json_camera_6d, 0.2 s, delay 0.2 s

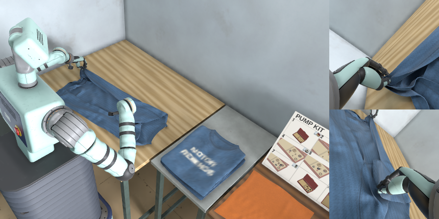R -187 48 1544, -4 72 69, 7 -69 72, 0, tips 13 36 106, 19 42 106, 6 42 107. L -501 -254 1831, 8 59 80, -64 65 -41, 0, tips 15 -36 102, 19 -49 105, 4 -46 105. Base. Camera 1174, 5 -72 -69
{"right": {"position": [-0.187, 0.048, 1.544], "rotation": [-0.997, -0.075, 0.020, 0.067, -0.692, 0.719], "gripper": 0.000, "thumb": [0.013, 0.036, 0.106], "index": [0.019, 0.042, 0.106], "middle": [0.006, 0.042, 0.107]}, "left": {"position": [-0.501, -0.254, 1.831], "rotation": [0.763, 0.478, -0.435, -0.641, 0.648, -0.412], "gripper": 0.000, "thumb": [0.015, -0.036, 0.102], "index": [0.019, -0.049, 0.105], "middle": [0.004, -0.046, 0.105]}, "base": [0.000, 0.000, 0.000]}

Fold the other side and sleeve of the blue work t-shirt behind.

{"right": {"position": [-0.187, 0.048, 1.544], "rotation": [-0.997, -0.075, 0.019, 0.066, -0.691, 0.720], "gripper": 0.000, "thumb": [0.015, 0.060, 0.094], "index": [0.016, 0.028, 0.099], "middle": [0.004, 0.032, 0.101]}, "left": {"position": [-0.498, -0.258, 1.835], "rotation": [0.763, 0.478, -0.435, -0.641, 0.648, -0.412], "gripper": 0.000, "thumb": [0.015, -0.050, 0.096], "index": [0.017, -0.037, 0.100], "middle": [0.003, -0.042, 0.102]}, "base": [0.000, 0.000, 0.000]}
